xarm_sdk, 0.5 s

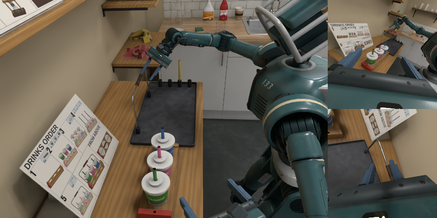R 600 -186 270, 54 41 -73, 82 -6 57, 40. L 279 477 329, 55 -82 -16, -83 -56 0, 110. Base. Camera 274 867 827, 20 -80 -57, -98 -20 -5
right.set_servo_cartesian([600.4, -186.1, 269.9, 141.9, -21.4, 102.0])
right.set_gripper_position(306)
left.set_servo_cartesian([278.8, 477.0, 329.3, 178.5, -80.9, -54.4])
left.set_gripper_position(850)
base.move(0.0, 0.0, 0.0)

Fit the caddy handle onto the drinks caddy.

right.set_servo_cartesian([633.7, -259.8, 247.4, 137.8, -14.6, 107.8])
left.set_servo_cartesian([278.8, 476.9, 329.4, 178.5, -80.9, -54.4])
base.move(0.0, -0.3, 0.0)
